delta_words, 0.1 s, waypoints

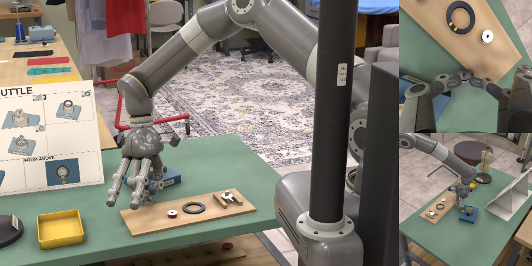R -144 650 1313, 7 97 -23, -44 -17 -88, 15, tips 0 -20 158, 30 116 164, 0 18 160, -30 125 157. Camera 678, -1 35 94, 100 2 0

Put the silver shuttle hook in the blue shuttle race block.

R down 10 near 2 cw 1 open 1t500500500i500505495m500500500r500500500
